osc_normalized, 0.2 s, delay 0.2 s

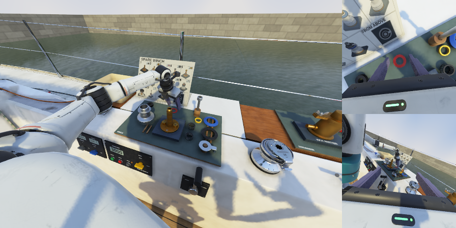R 258 -301 275, 49 87 -7, 86 -46 21, 128. L 660 358 51, 36 -4 -93, -11 -99 0, 70. Base. Head 33 40. Camera 141 46 495, 64 41 -65, 54 -84 0

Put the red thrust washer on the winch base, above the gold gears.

[0.000, 0.000, 0.000, 0.000, 0.000, 0.000, -1.00, 0.000, 0.001, -0.045, 0.000, 0.000, 0.000, -0.10, 0.000, 0.000, 0.000, 0.000, 0.000]
